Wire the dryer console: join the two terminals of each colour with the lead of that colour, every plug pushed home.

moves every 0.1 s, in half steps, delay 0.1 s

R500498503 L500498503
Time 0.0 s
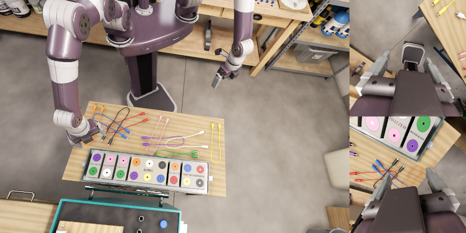C565 R430690305500600499415500447094e439583354 L578678382500600501415500447094e557568423

B501501496
B505502487
B511504474
R503498500 B516506461
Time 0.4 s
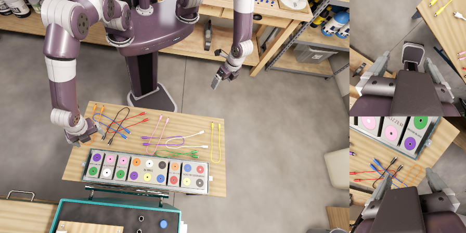C565 R427689306500600499414500449094e438583354 L577678380500600501414500449094e557568421

B520507450
B524508440
B527509433
B530510427
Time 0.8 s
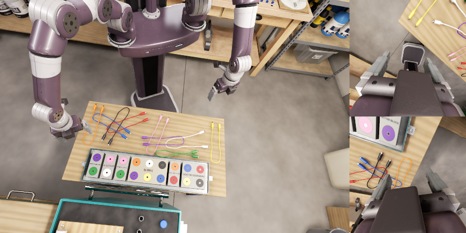C565 R412690311500600500407500463094e430583356 L571678359500600501407500463094e558568405

B531510424
B531510424
B529510427
B527509431
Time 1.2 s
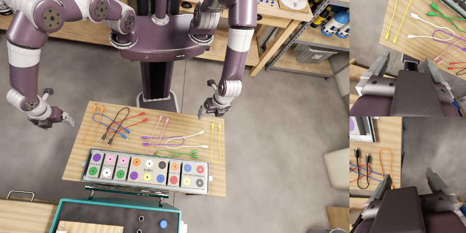C565 R391690321500600500401500485094e419583361 L557678332500600501401500485094e554568380

B525508437
B522507447
B517506457
B512505469
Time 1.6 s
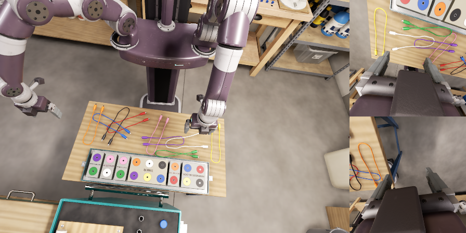C565 R376690333500600499400500503094e411583368 L541678314500600501400500503094e547567361

B507503482
hold
hold
hold
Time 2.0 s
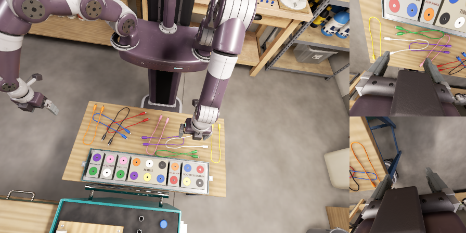C565 R372690336500600499400500508094e408583370 L537678310500600501400500508094e544567355

L503500500
hold
hold
hold
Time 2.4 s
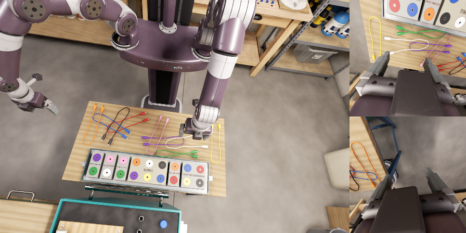C565 R372690336500600500400500508094e408583370 L537678310500600501400500508094e544568355

hold
R504466504497498500460 L525482512499506501460
R511434506492492497460 L552464523498512504460
R529412517480484494460 L571456532498524507460
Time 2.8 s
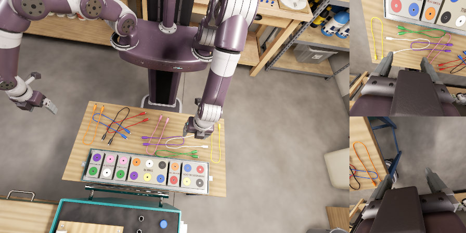C565 R373685336500600498400501506076e409581371 L540676311499600500401499511061e545566356

R549404529472474491469 L581456537497532511476
R562404538468470492500 L584456537494534514500
R569412542466470493500 L584456537492530515500
R571418544466470496500 L585456536488524517500
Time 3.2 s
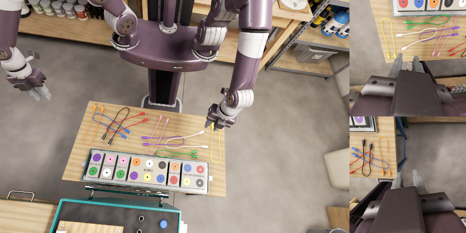C565 R383666342507597478401504487030e418565384 L557666318489599498406491533030e556559366

R569422542466470496500 L587454534482520516500
R561432536473476498500 L585456533476516512500
R550446530482484498500 L581460531469514507500
R530470518492492497500 L574464529465512503500
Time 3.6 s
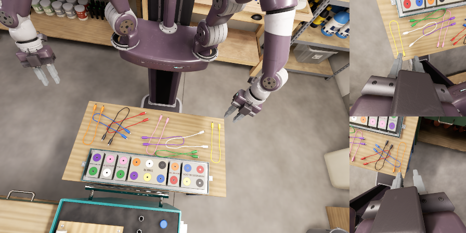C565 R397650350513590459405500468030e431553399 L575657325477596484413487547030e565554378

L568464526465510497500
L563466523473508498500
L556470522482506498500
L536482513
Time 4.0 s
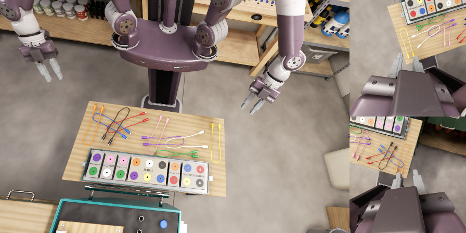C565 R399648352515589457406500466030e435551402 L590649330474590464416498555030e569552388

hold
hold
hold
R530508494501496504496
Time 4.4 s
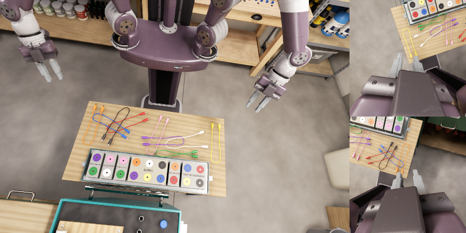C565 R400648352516589457406500466030e435551402 L593648331475589462417500556030e570551390

R563516482501492510500
R584518476502480520500
R592518472505468531500
R587516471506460538500
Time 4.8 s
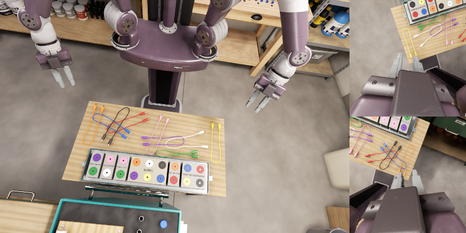C565 R413652347510591461411491456026e442550402 L593648331475589462417500555030e570551390

R582514473507452540500
R574512474507446534500
R572510471506442533500
R576510470503438530500
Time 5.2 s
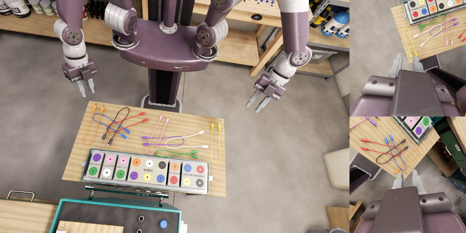C565 R431655341496594467438472427026e451549402 L593648331475589462417500555030e570551390

R583510469502436526500
R589512466496430523500
R595514464492424521500
R597516467488420517500
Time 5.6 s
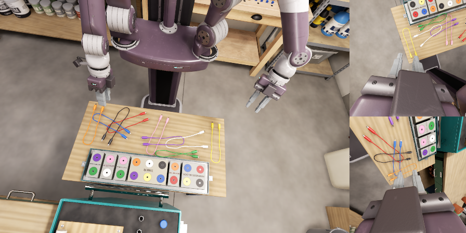C565 R448658334494593465487464408026e455549397 L593648331475589462417500555030e570551390

R597518469484420515500
R594522472478422512500
R596524474476422509500
R593526476474422508500
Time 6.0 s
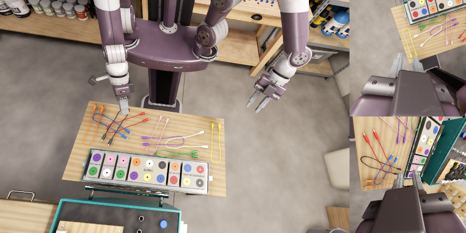C565 R468662327507588453543455422026e460552391 L593648331475589462417500555030e570551390

R589528478471422507500
R586528480470422506500
R583528483469424505500
R581528484469424505500
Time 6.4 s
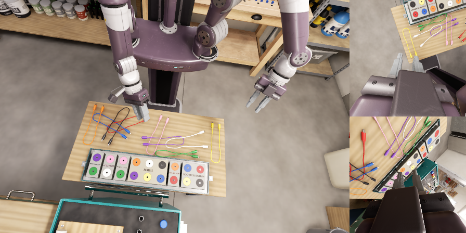C565 R487668322530579447579448468026e464558381 L593648331475589462417500555030e570551390

R581530484467424506500
R581532484466424504500
R583532486466424502500
R578532487466424502500
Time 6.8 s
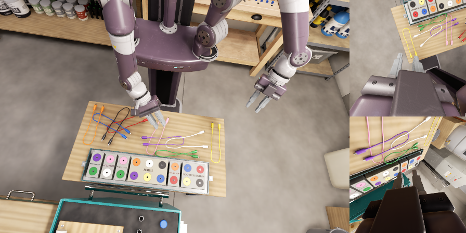C565 R505675318555569453584452527026e467569369 L593648331475589462417500555030e570551390

R577534489465426500500
R577534489463426499500
R578534487462426497500
R580536486459428497500
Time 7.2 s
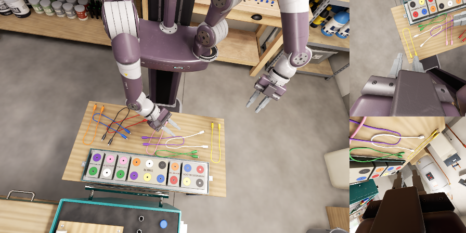C565 R523683314575560473554467577026e472583357 L593648331475589462417500555030e570551390

R581542484458434496500
R584554485461444496500
R583566486466456496500
R558574489479474498500
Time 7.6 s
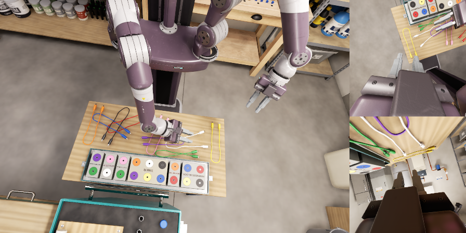C565 R544695310584554495508495600026e482606347 L593648331475589462417500555030e570551390

R530570494489488500500
R510542499
hold
hold
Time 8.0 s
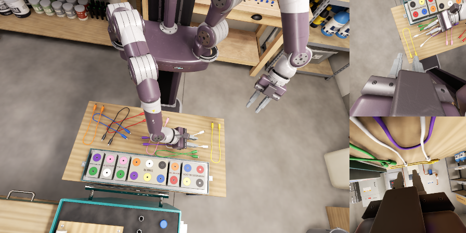C565 R549705309585553498503500600026e485616346 L593648330475589463417500555030e570551390

R497500500
hold
R504500499
R531508495
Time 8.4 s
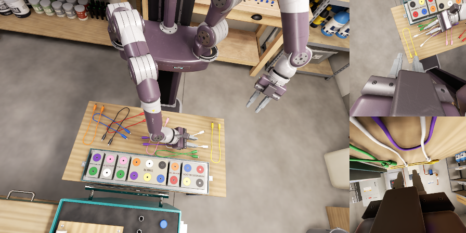C565 R549705309584553497503500600026e485617346 L593648331475589463417500555030e570551390

R560520494
R562526494
R547526495
R530528497
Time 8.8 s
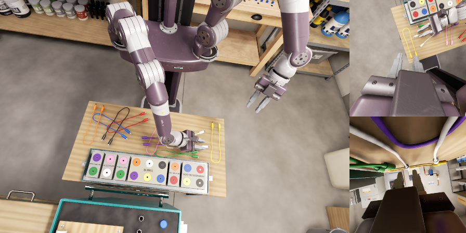C565 R560710307584553498503500600026e491624347 L593648331475589463417500555030e570551390

R516526499
R504514502
R499504501500500497474
hold
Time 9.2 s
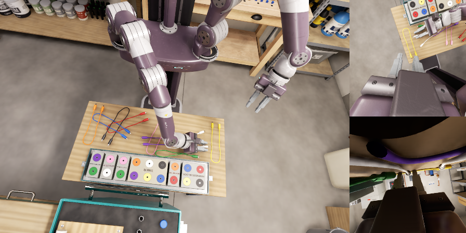C565 R563714307585553497503500600026e493630347 L593648331475589462417500555030e570551390

hold
hold
hold
hold
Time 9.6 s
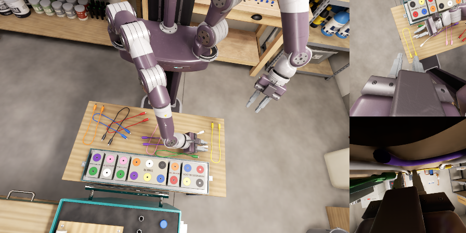C565 R563714307585552498503500600013e493631347 L593648331475589463417500555030e570551390

hold
hold
hold
hold
R497466503 L499498501500500500514
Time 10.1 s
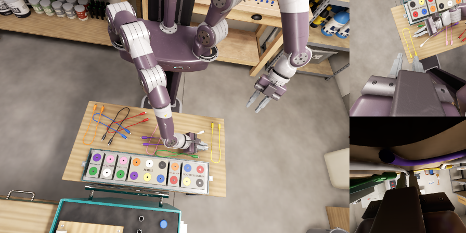C565 R563714307585552497503500600011e493631347 L593648331475589463417500555030e570551390

R494430500500500500500
R487404498499500499500
R477400502 L497496506
R469404505
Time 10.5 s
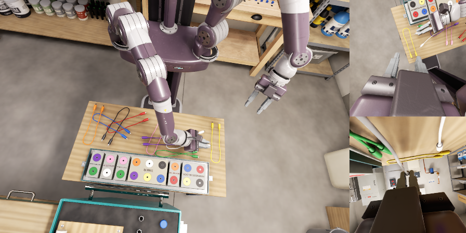C565 R562699306585552497504501600011e492619347 L593648330475589463417500555044e570551390

R463412504 L497498503
R459416506
R456418506
R453420505
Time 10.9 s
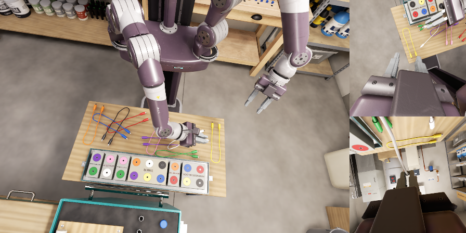C565 R552679307586552496504501600011e485597350 L593648331475589463417500555044e570551390

R453420505
R452420507
R450422505
R449422504503502500500
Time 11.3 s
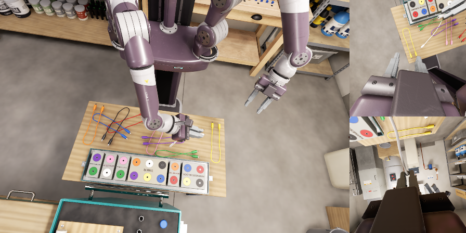C565 R544664308585552496504501600011e479586354 L593648331475589463417500555044e570551390

R449422504508508500500 L494500500
R449422498518522499500 L476516489497502503500
R448420491528534498500 L456534476494508505500
R450420487533542497500 L435550462491516511500
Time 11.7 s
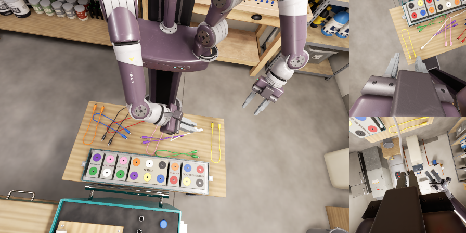C565 R533648308585552491516491598011e471574361 L590651329473588462418499557044e570552389

R454418483536546494500 L420560452488524517500
R462414483539546491500 L414566449488524517500
R469412485539544489500 L414566452488520514500
R477410484539544483500 L414564452488514508500
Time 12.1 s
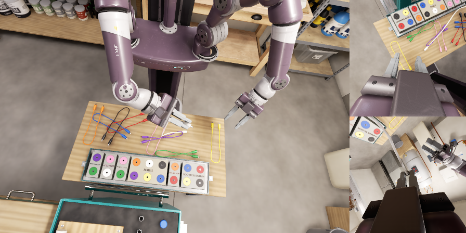C565 R524630304583551477545464582011e466562371 L573665318457582462428495569044e574560377

R485408484538546479500 L415562450488510505500
R489400483539552474500 L416562447490506501500
R496394481542554472500 L417560449492502497500
R502404487533540477500 L429552459493500496500
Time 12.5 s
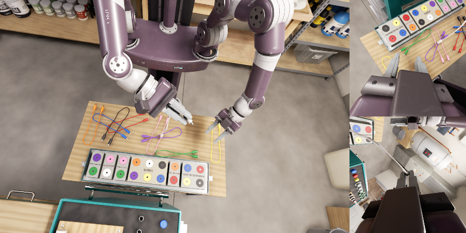C565 R521610300580546462560435547011e463554381 L555679307453579460433497574044e571571363

R504420493519526485500 L446540468
R503452497507512493500 L470522482497500500500
R501482501
L499498501
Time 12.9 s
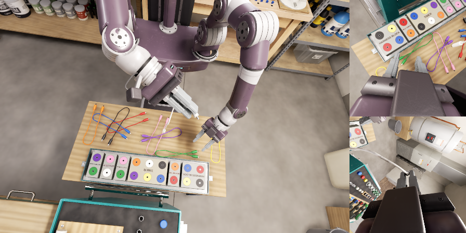C565 R522596298578544455559424528011e463550388 L545687302454578459433500575044e565579356

hold
hold
hold
R497498506 L499496501
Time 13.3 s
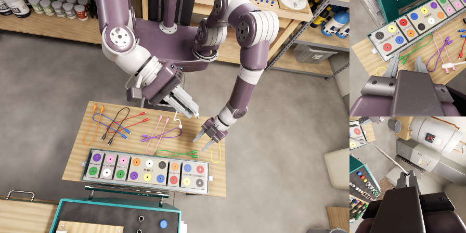C565 R522596298578543455559424528011e463550388 L545686302454578458433500574044e565579356

L497496503
hold
hold
hold
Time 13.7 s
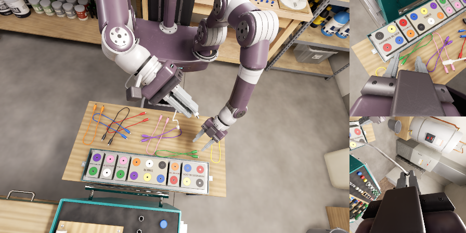C565 R522596298578543455559424528011e463550389 L545686302454578458433500574044e565579357

hold
hold
hold
hold
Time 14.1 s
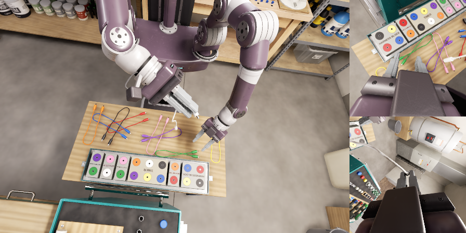C565 R522596298578543455559424528011e463550389 L545686302454578458433500574044e565579357

hold
hold
hold
hold
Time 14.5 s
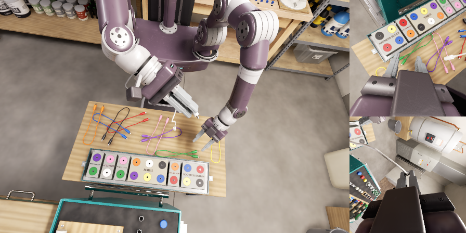C565 R522596298578543455559424528011e463550389 L545686302454578458433500574044e565579357

hold
hold
hold
hold
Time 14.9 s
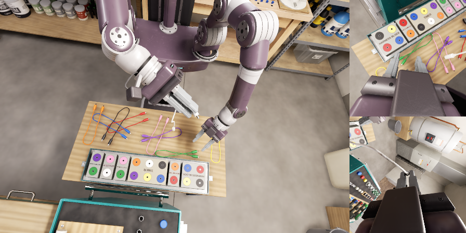C565 R522596298578543455559424528011e463550389 L545686302454578458433500574044e565579357

hold
hold
hold
hold
